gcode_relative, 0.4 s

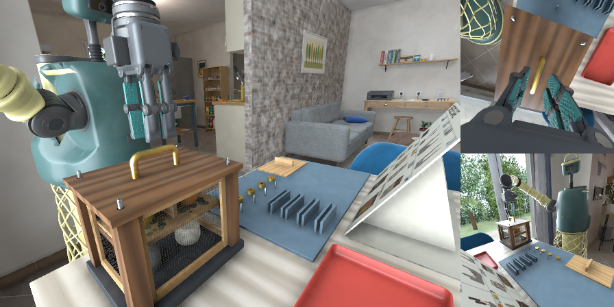R 675 -299 267, 1 -1 -100, 98 -19 1, 36. Base. Camera 970 -545 328, -49 82 -29, 86 50 -3

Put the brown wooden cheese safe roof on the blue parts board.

G91 G1 X-0.6 Y-1.3 Z-31.7
